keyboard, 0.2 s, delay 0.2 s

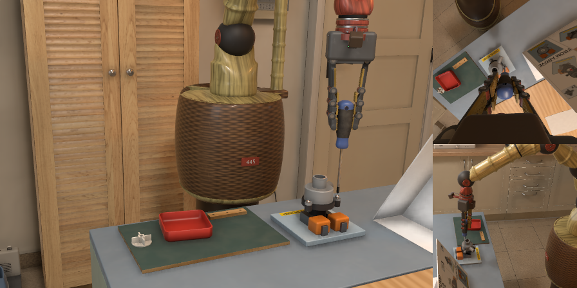R 271 197 970, 0 100 -2, 99 0 -11, 30. Base. Camera 445, 0 26 97, 100 -2 0

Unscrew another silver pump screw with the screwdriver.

> d1 f1 s2 e25 x9
